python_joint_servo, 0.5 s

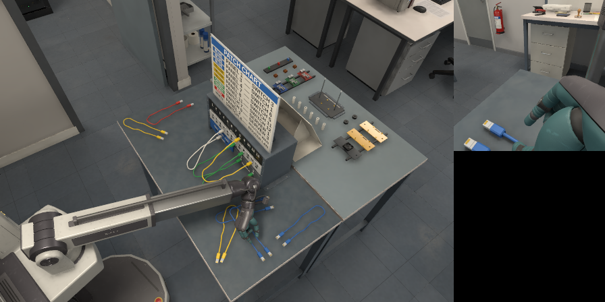R joints 27 81 292 -46 -105 167, 608 -472 58, -5 -61 -79, -100 7 1, 9, tips 15 28 122, 15 68 123, 6 36 87, -9 32 79, -18 32 71. Torso joints 704. Base. Camera 138 -742 1400, 44 40 -80, 67 -74 0
arm.servo_j([0.469, 1.417, 0.292, -0.796, -1.840, 2.917])
arm.gripper.move(0.009)
arm.move_thumb(0.015, 0.028, 0.122)
arm.move_index(0.015, 0.068, 0.123)
arm.move_middle(0.006, 0.036, 0.087)
arm.move_ring(-0.009, 0.032, 0.079)
arm.move_little(-0.018, 0.032, 0.071)
torso.move(0.704)
base.move(0.000, 0.000, 0.000)

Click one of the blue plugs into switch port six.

arm.servo_j([0.506, 1.404, 0.306, -0.787, -1.839, 2.939])
arm.gripper.move(0.010)
arm.move_thumb(0.015, 0.027, 0.122)
arm.move_middle(0.006, 0.036, 0.086)
arm.move_ring(-0.008, 0.031, 0.077)
